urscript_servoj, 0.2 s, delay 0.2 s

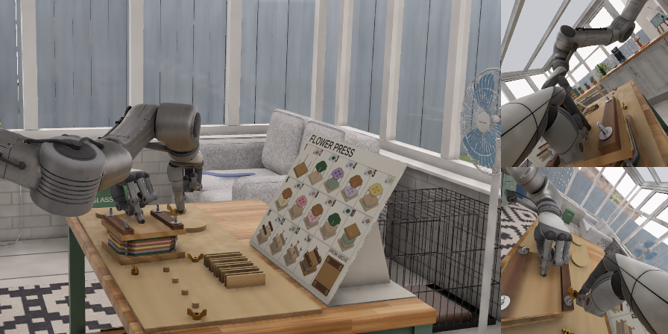R joints 62 36 -54 92 73 -58 -4, 712 -41 125, 4 8 -100, 43 90 9, 0, tips 17 43 133, 18 56 135, 7 48 68, -11 47 60. L joints 34 43 -42 108 81 -29 -26, 636 25 83, 24 -53 -81, -32 75 -58, 0, tips 23 -48 87, 18 -53 135, 6 -47 81, -10 -43 72. Torso joints 738. Base. Camera 274 -1629 526, 34 92 -19, 94 -34 3
servoj([1.0854, 0.6334, -0.9417, 1.6008, 1.2780, -1.0161, -0.0768]) # right
rq_move(255) # right
set_thumb([0.017, 0.043, 0.133]) # right
set_index([0.018, 0.056, 0.135]) # right
set_middle([0.007, 0.048, 0.068]) # right
set_ring([-0.011, 0.047, 0.060]) # right
servoj([0.6009, 0.7477, -0.7356, 1.8886, 1.4113, -0.5106, -0.4545]) # left
rq_move(255) # left
set_thumb([0.023, -0.048, 0.087]) # left
set_index([0.018, -0.053, 0.135]) # left
set_middle([0.006, -0.047, 0.081]) # left
set_ring([-0.010, -0.043, 0.072]) # left
set_torso([0.738])
set_base([0.000, 0.000, 0.0000])

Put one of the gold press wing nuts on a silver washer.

servoj([1.0887, 0.6319, -0.9405, 1.5916, 1.2846, -1.0172, -0.0842]) # right
set_thumb([0.019, 0.068, 0.122]) # right
set_index([0.023, 0.030, 0.122]) # right
servoj([0.5998, 0.7410, -0.7435, 1.8740, 1.4130, -0.5127, -0.4631]) # left
set_thumb([0.022, -0.048, 0.086]) # left
set_index([0.018, -0.050, 0.134]) # left
set_ring([-0.011, -0.044, 0.072]) # left
set_torso([0.737])
